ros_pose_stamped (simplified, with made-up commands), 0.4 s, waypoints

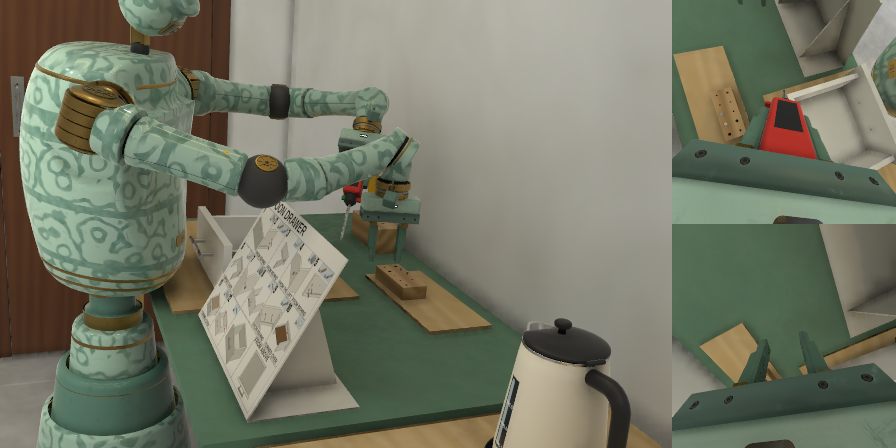R 585 -72 171, -3 -3 -100, -98 -20 3, 41. L 501 210 250, -11 -59 -80, -99 10 6, 42. Base. Camera 588 -1490 644, -7 96 -28, 99 9 7
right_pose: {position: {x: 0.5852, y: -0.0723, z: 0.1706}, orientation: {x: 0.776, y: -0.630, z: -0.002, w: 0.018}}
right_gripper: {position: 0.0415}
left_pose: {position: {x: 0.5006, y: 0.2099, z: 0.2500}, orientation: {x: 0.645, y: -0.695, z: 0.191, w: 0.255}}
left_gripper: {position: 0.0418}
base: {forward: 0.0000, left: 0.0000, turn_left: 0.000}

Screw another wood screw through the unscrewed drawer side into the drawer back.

right_pose: {position: {x: 0.5848, y: -0.0724, z: 0.1709}, orientation: {x: 0.776, y: -0.630, z: -0.003, w: 0.018}}
left_pose: {position: {x: 0.5818, y: 0.2134, z: 0.2383}, orientation: {x: 0.676, y: -0.725, z: 0.079, w: 0.107}}
left_gripper: {position: 0.0315}
